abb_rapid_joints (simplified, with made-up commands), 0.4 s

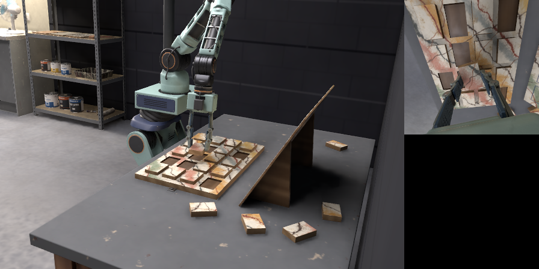R joints 7 37 -51 117 41 37 -1, 321 -355 92, 2 -14 -99, 99 14 0, 50. Torso joints 367. Base. Camera 873 -1581 599, -38 86 -33, 91 42 4
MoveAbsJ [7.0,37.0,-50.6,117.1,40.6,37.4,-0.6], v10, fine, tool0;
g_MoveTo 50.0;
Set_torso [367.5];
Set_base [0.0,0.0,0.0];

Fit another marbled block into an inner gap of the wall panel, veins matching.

MoveAbsJ [13.9,41.8,-49.8,113.6,44.1,37.8,2.0], v150, fine, tool0;
g_MoveTo 45.1;
Set_base [-0.2,0.2,0.0];
